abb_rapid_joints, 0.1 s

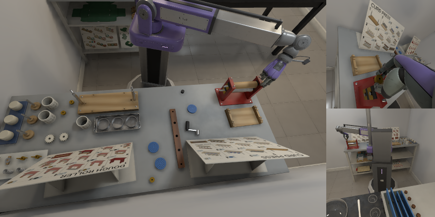R joints -78 93 282 -35 -103 104, 313 703 1037, 0 1 -100, 85 -52 -1, 18, tips 13 29 122, 23 63 123, 6 62 122, -8 28 64, -17 31 56. Torso joints 696. Base. Camera 903 176 1705, -44 -1 -90, -16 98 7
MoveAbsJ [-77.7,93.2,281.7,-35.5,-103.5,104.1], vmax, fine, tool0;
g_MoveTo 18.0;
Set_thumb [13.4,29.5,121.8];
Set_index [23.4,62.7,122.8];
Set_middle [6.4,62.3,122.0];
Set_ring [-7.9,28.3,64.3];
Set_little [-17.0,31.1,56.0];
Set_torso [696.2];
Set_base [0.0,0.0,0.0];

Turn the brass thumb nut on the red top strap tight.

MoveAbsJ [-77.0,93.2,308.9,-33.3,-111.1,114.9], vmax, fine, tool0;
g_MoveTo 2.5;
Set_thumb [19.4,50.5,114.3];
Set_index [22.5,54.1,120.7];
Set_middle [5.4,54.8,119.5];
Set_ring [-7.9,29.2,63.1];
Set_little [-16.6,30.9,57.5];
Set_base [0.1,0.0,0.0];
